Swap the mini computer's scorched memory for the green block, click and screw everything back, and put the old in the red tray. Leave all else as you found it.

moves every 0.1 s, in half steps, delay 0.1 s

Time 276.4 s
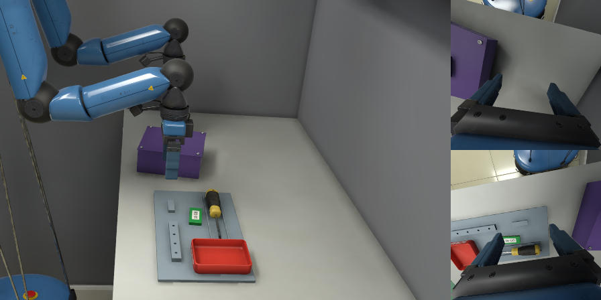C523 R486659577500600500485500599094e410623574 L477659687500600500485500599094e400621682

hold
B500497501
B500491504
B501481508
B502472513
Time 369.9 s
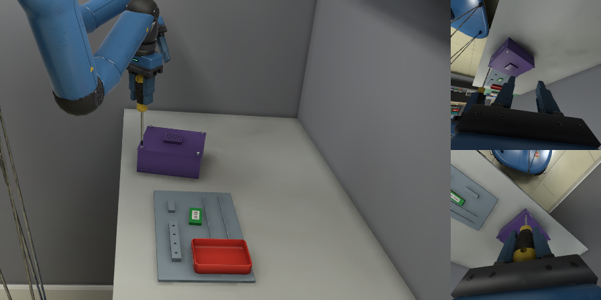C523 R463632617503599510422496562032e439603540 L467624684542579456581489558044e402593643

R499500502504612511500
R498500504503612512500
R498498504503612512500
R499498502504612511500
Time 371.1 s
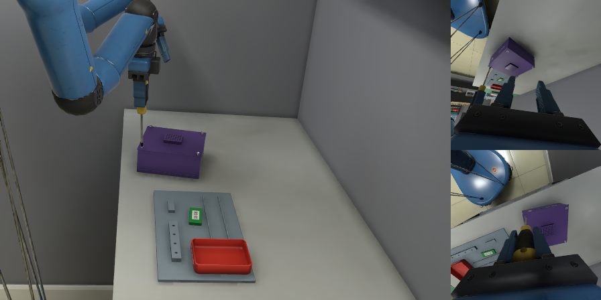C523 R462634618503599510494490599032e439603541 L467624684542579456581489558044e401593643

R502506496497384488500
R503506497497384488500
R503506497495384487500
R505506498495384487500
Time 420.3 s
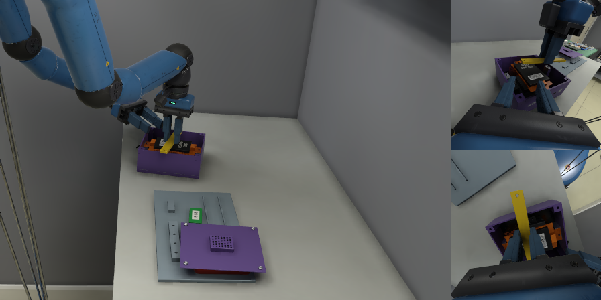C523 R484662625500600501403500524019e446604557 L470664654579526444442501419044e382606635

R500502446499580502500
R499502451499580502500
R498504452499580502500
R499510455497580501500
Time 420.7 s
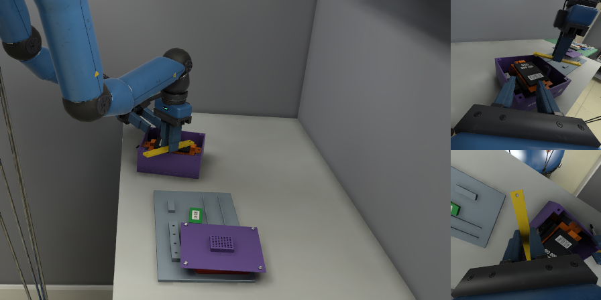C523 R483662613500600501434499575019e442608546 L470664654579526444442501419044e382606635

R500526469498580499500
R501542487500578500500
R501558498500566500500
R502566501500548500500
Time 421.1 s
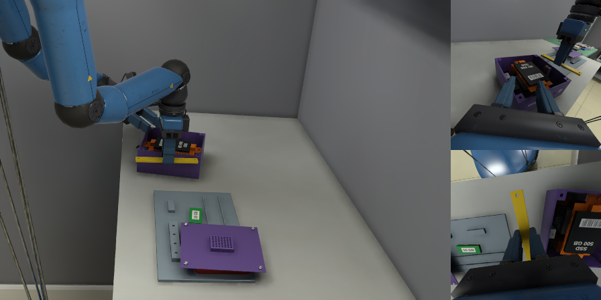C523 R483669607499600500487500599019e440610541 L470664654579526444442501419044e382606635

R502564501500526500500
R500554500500510500500
R501538503
R501526503
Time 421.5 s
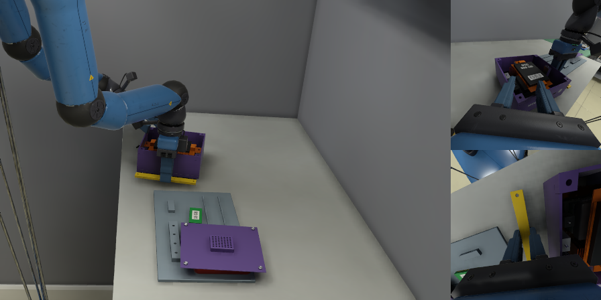C523 R483682607499600500505500600019e440610541 L470664654579526444442501419044e382606635

R502514501
R500504500
hold
hold
R500504500500500500513
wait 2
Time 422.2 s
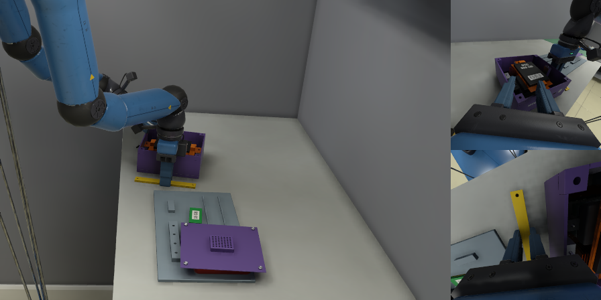C523 R483684607500600500505500600019e441609542 L470664654579526444442501419044e382606635

hold
hold
hold
R502488501
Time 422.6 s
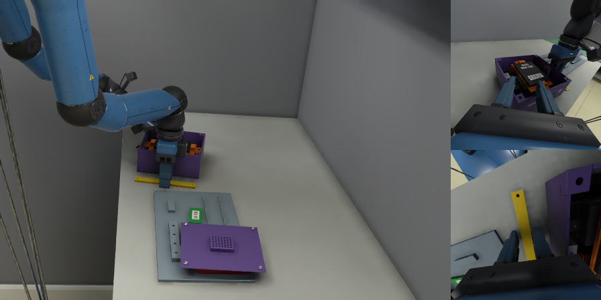C523 R483684607500600500505500600032e440609542 L470664654579526444442501419044e382606635

R503468502
R502444504
R502424504
R502426515499500502540
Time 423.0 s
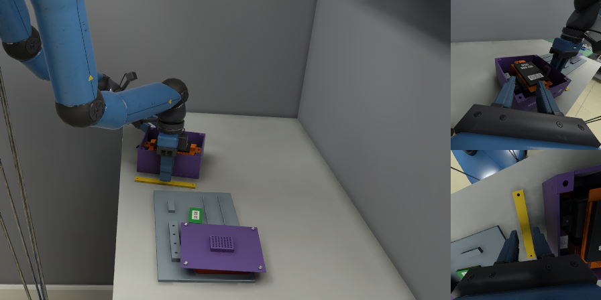C523 R483678607500600500505500600032e440610541 L470664654579526444442501419044e382606635

R502446536499500502540
R504470563500500500540
R505490585500500500540
R505498596500500500540
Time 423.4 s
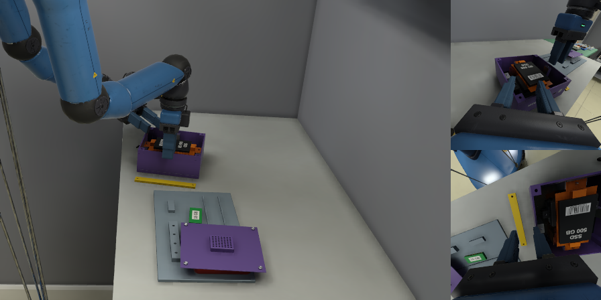C523 R483665615500600500505500600039e442608546 L470664654579526444442501419044e382606635

R506500599500500500535
R505500585
R504500563
R502500539
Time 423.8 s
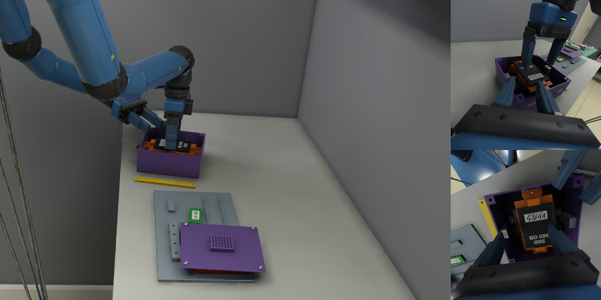C523 R484665635500600500505500600088e449600564 L470664654579526444442501419044e382606634

hold
hold
hold
R502502501
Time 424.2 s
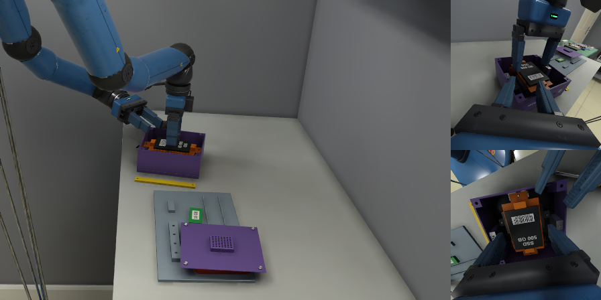C523 R484665640500600500505500600088e450598568 L470664654579526444442501419044e382606635

hold
hold
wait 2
R502518501
R503532499
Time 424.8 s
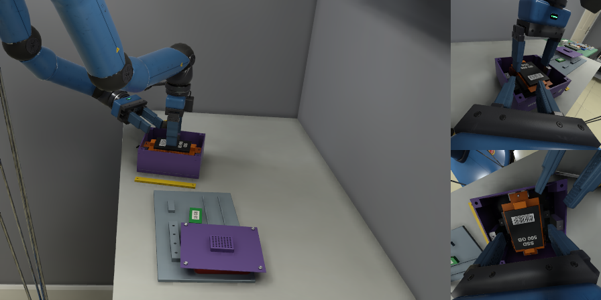C523 R484665640500600500505500600088e450598568 L470664654579526444442501419044e382606635

R503532499
R502524501
R502514501
hold
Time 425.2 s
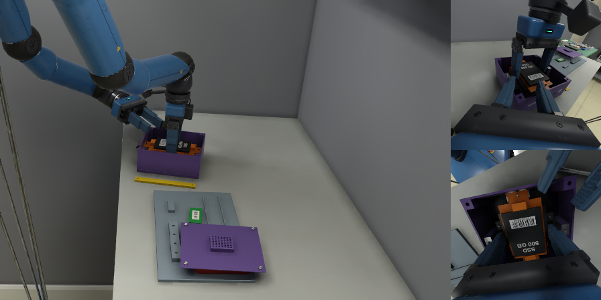C523 R484671640500600500505500600088e451597569 L470664654579526444442501419044e382606635

hold
R501502503498500499460
R501502503498500499460
R502500501500500500460
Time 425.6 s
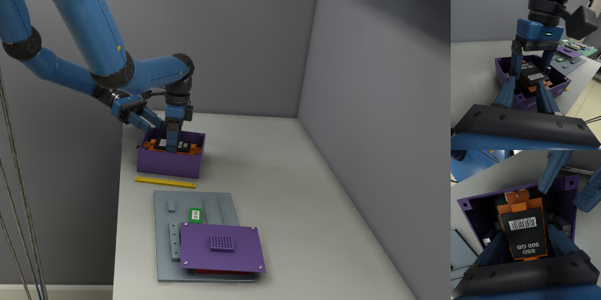C523 R484672640500600500505500600088e451597570 L470664654579526444442501419044e382606635

hold
R501500503500500500460
R501500503502500501490
R502500501502500501490
R502500501500500500490
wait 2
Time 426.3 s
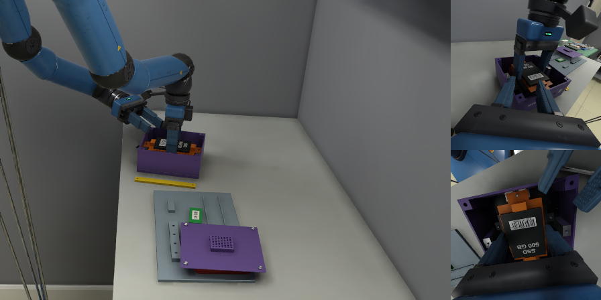C523 R484672640500600499505501600076e451597570 L470664654579526444442501419044e382606635

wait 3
R501494503
R501486503
R501478503
R501472503
R501468503
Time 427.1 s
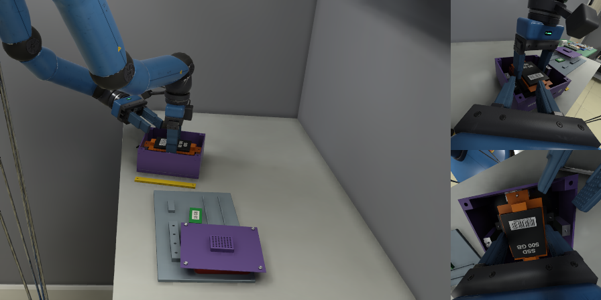C523 R484670640500600499505501600076e450597569 L470664654578526444441501419044e382606634

R501484498
R502492501
hold
hold
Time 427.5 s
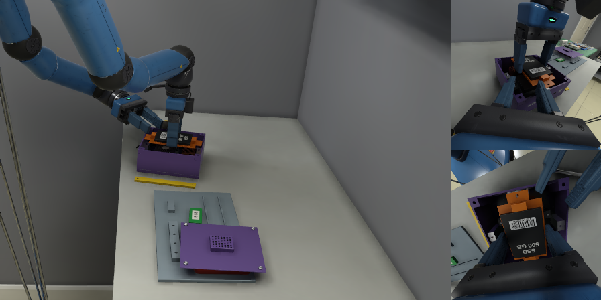C523 R484666640500600500505500600076e450598569 L470664654578526444442501419044e382606635

R505494480
R508488456
R511490427
R516496404
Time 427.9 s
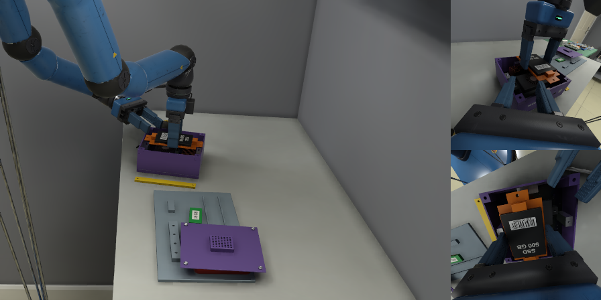C523 R485665633500600500505500600076e449600564 L470664654579526444442501419044e382606635

R518500392
R518500392
R518502392
R518502392
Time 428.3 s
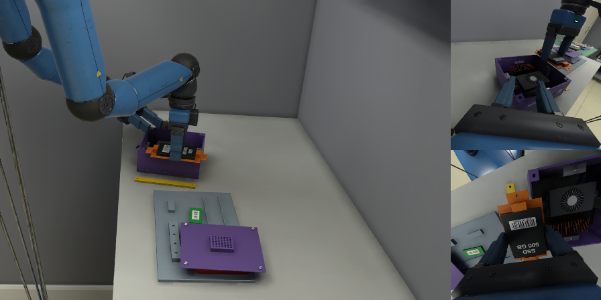C523 R489664609500600500505500600076e444608546 L470664654578526444442501419044e382606635

R518502392
R518502392
R517502391
R517500391
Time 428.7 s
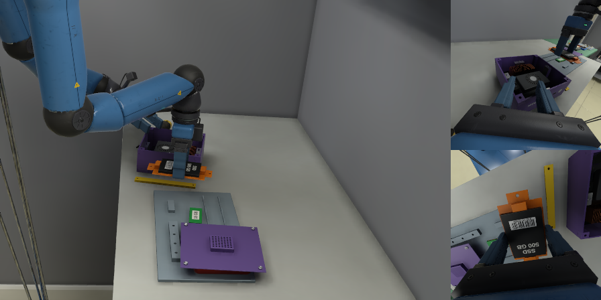C523 R493664585500600500505500600076e436611532 L470664654578526444442501419044e382606635

R518500392
R520502393
R519502390
R519502390
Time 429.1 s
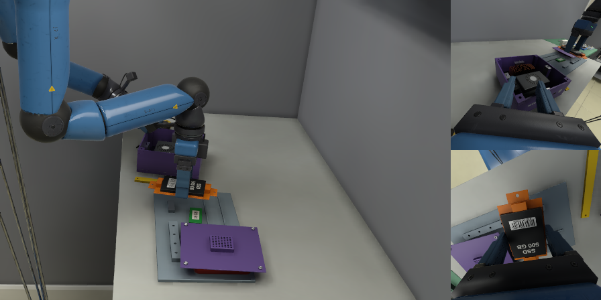C523 R496664561500600500505500600076e427612524 L470664654578526444442501419044e382606635

R521502391
R521500391
R518500392
R517502391499500502500
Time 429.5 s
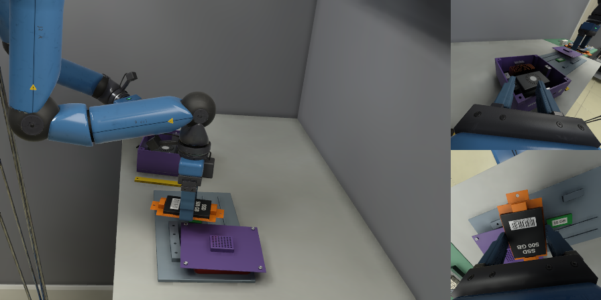C523 R500664537500600500505500600076e422611523 L470664654578526444442501419044e382606635

R513502389
R506500389
R496500390
R487502390
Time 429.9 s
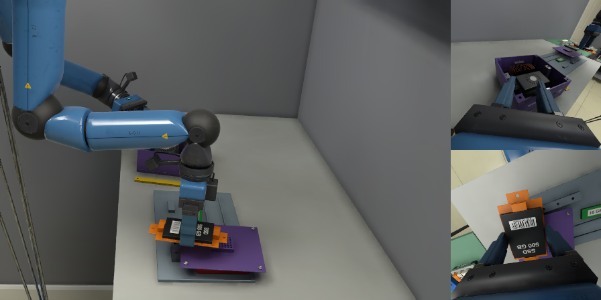C523 R501664512499600501505499600076e423612525 L470664654578526444442501419044e382606635

R480510394
R475522401
R479548422
R486572442
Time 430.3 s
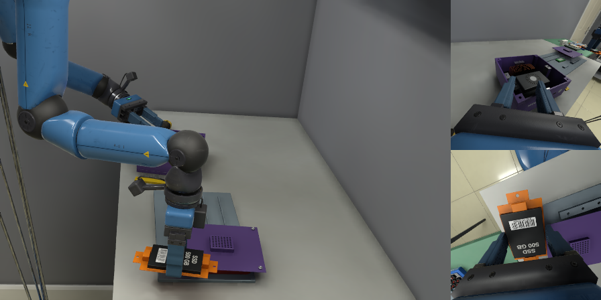C523 R496668490500600501505499600076e425612526 L470664654578526444442501419044e382606635

R492572467
R498558487
R501542498
R502526501
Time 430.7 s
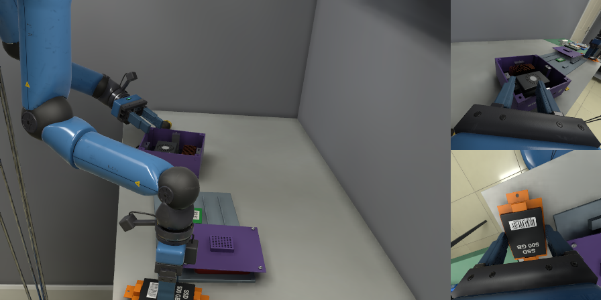C523 R494682484499600500505500600076e428612526 L470664654578526444442501419044e382606635

R502512501
R502504501
hold
hold
R501504503502500501512
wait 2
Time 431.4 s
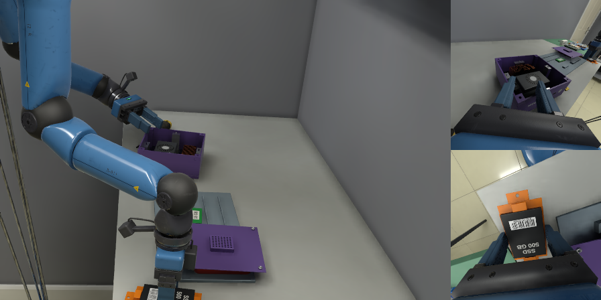C523 R495684484500600500504500600076e428612526 L470664654578526444442501419044e382606635

hold
hold
hold
R502488501500496500500
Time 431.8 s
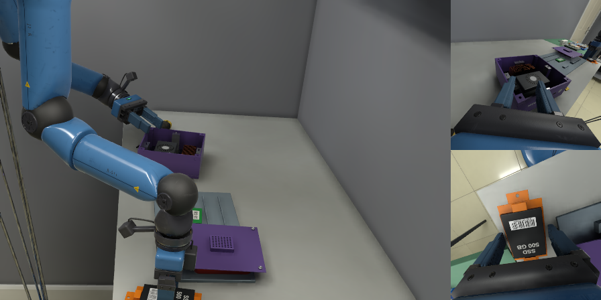C523 R495684484500600500504500600088e428612525 L470664654578526444442501419044e382606635

R502462501500490500500
R505432510500482500500
R512412526501476503500
R521418550501472503500
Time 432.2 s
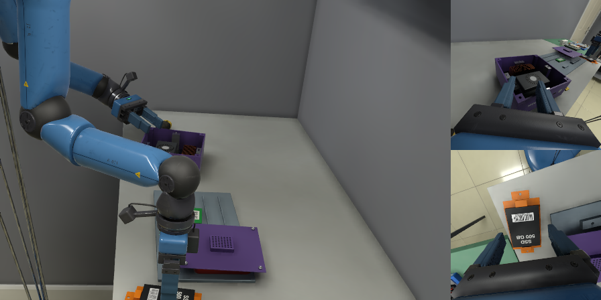C523 R495674486500600500494500600088e427612526 L470664654578526444442501419044e382606635

R534444579500470500500
R538472600500470500500
R535490608502470501500
R524498610502472501500
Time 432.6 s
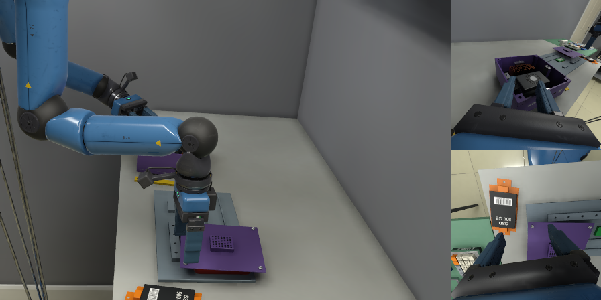C523 R502663503500600499472500596088e426612526 L470664654578526444442501419044e382606635

R512500615501472498500
R500502617501470498478
R488502617502470501500
R479502616502470501500
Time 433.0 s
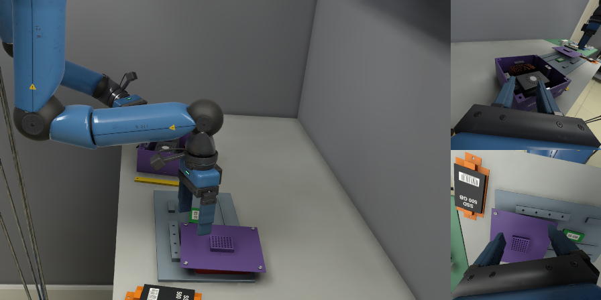C523 R503663528500600499452501588088e424612525 L470664654578526444442501419044e382606635

R478502615502470501500
R477502615502472501500
R479500616502472501500
R478502615502470501500
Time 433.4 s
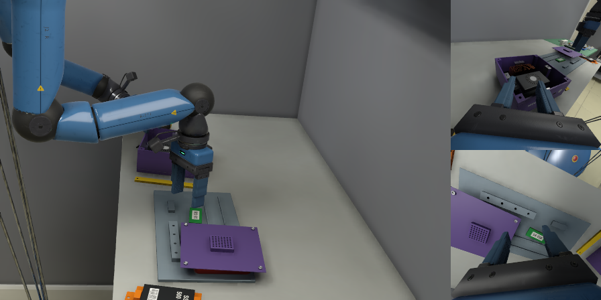C523 R498663552500600499434501575066e424612523 L470664654578526444442501419044e382606635

R477502615502470501500
R477500615502470501500
R477500615502470501500
R476502617502472501500
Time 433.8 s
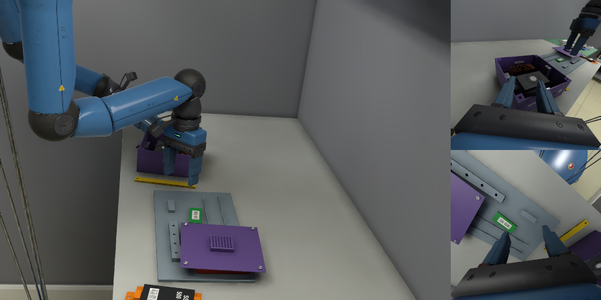C523 R493663577500600499418500558066e431612526 L470664654579526444442501419044e382606635

R476502617502472501500
R478500615502470501500
R479500616502470501500
R478500618502470501500
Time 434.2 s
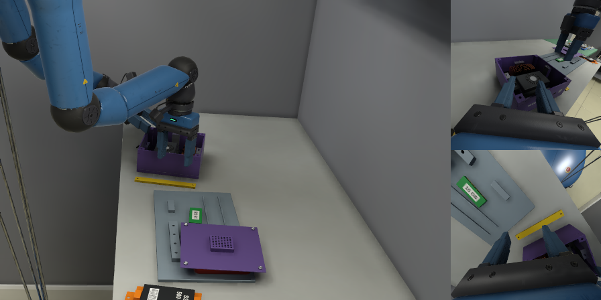C523 R487663602500600499408500539066e439610537 L470664654579526444442501419044e382606635

R478500615502470501500
R476502614502472501500
R479502613502472501500
R481504598502474501500
